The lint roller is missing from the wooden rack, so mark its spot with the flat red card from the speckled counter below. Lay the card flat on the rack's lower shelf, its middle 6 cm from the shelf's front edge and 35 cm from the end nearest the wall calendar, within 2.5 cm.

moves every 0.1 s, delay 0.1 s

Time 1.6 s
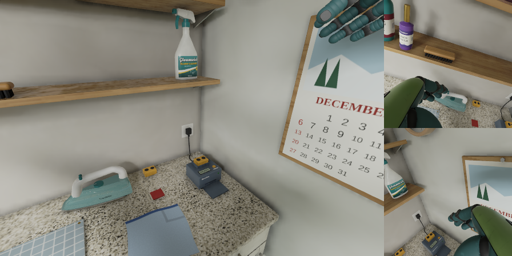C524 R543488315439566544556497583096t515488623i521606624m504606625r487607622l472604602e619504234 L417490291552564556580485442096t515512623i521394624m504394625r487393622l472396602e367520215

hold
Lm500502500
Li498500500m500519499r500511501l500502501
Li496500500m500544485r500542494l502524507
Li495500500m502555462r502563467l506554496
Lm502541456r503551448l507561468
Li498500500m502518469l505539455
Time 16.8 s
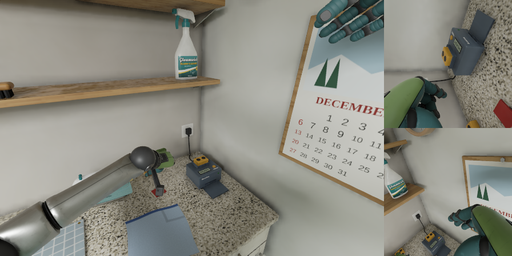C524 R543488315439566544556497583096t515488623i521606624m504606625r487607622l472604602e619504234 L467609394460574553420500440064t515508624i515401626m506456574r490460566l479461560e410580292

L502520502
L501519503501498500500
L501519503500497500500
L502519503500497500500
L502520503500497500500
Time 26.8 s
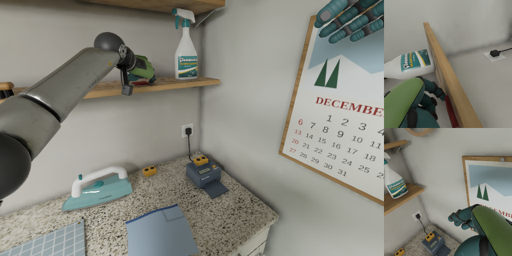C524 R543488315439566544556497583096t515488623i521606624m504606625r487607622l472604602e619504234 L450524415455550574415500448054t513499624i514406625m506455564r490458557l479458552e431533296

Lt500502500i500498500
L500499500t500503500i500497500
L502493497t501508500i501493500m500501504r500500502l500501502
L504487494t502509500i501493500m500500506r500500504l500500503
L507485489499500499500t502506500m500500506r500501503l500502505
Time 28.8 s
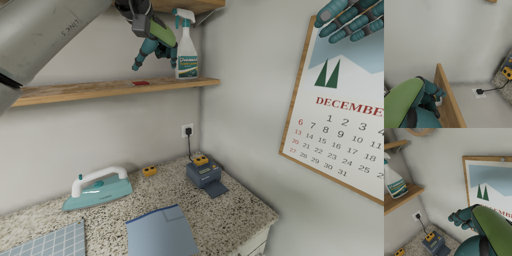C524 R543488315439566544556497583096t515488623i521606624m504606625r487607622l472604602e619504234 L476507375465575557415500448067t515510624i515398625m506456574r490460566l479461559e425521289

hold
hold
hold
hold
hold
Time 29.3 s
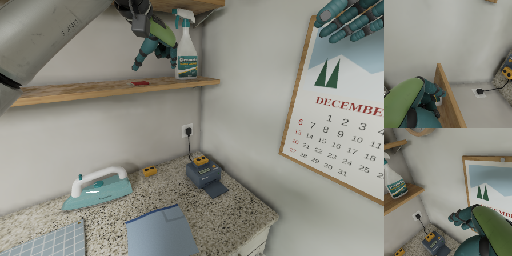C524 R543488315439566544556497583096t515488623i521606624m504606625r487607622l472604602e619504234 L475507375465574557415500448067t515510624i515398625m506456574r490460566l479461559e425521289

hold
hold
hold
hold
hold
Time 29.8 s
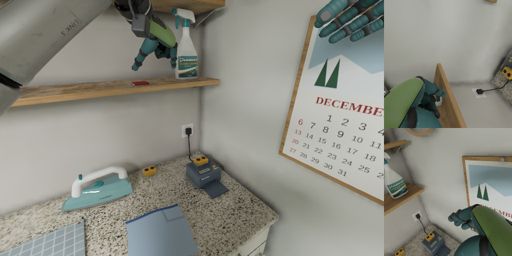C524 R543488315439566544556497583096t515488623i521606624m504606625r487607622l472604602e619504234 L475507375465574557415500448067t515510624i515398625m506456574r490460566l479461559e425521289

hold
hold
hold
hold
hold
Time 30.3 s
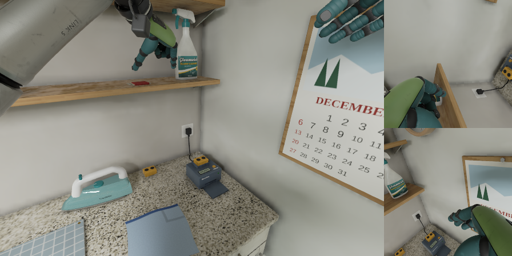C524 R543488315439566544556497583096t515488623i521606624m504606625r487607622l472604602e619504234 L475507375465574557415500448067t515510624i515398625m506456574r490460566l479461559e425521289

done
